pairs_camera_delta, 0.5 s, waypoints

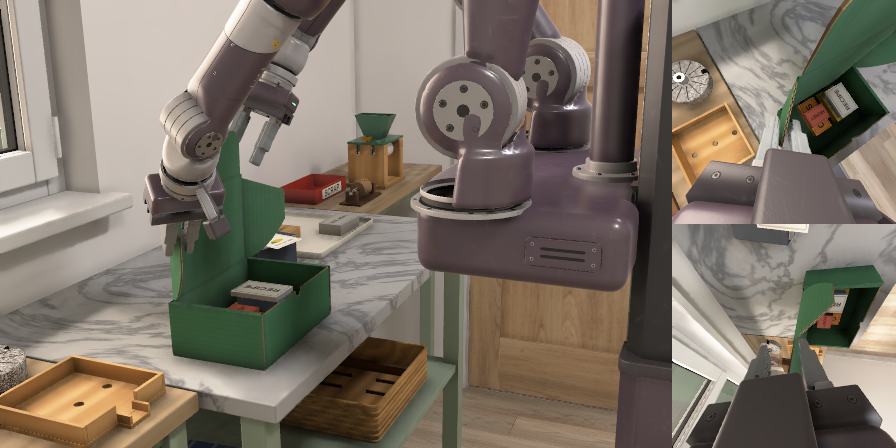R -156 -121 1368, -40 92 -4, 88 37 -29, 42. L -221 25 1132, -23 64 73, 90 -13 40, 17. Base. Camera 503, -2 -97 -26

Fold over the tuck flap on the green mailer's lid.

R: position x=+0 y=+1 z=+0 rotation rx=+0.0 ry=-0.2 rz=-0.1 | L: position x=+0 y=+0 z=+0 rotation rx=-0.2 ry=+0.0 rz=+0.1 grip=-6 | base forward=+0 left=+0 turn_left=+0.0
